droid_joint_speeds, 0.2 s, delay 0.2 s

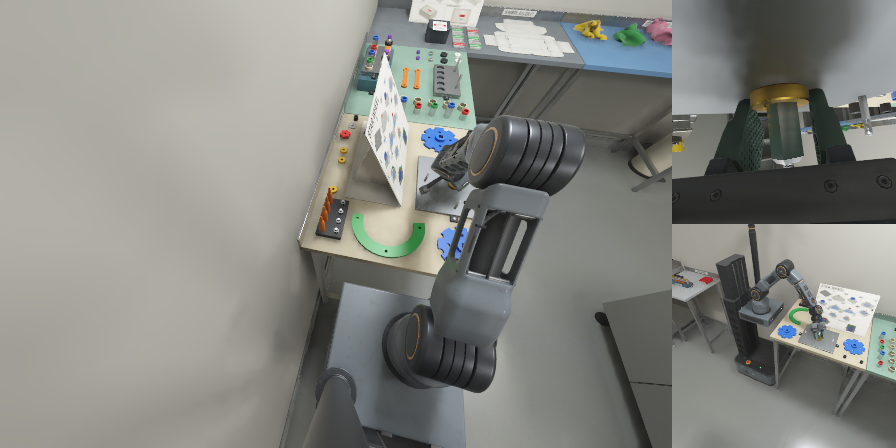R joints 3 39 102 -73 30 -70, 601 -120 34, 41 -50 -76, 77 64 0, 40. Torso joints 480. Base. Head 12 60. Camera 5 180 641, 49 10 -87, 21 -98 0

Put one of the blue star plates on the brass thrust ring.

[0.00, -0.03, 0.00, 0.05, 0.01, -0.06, 0.47, 0.000, 0.000, 0.000, 0.00, 0.00, 0.00]
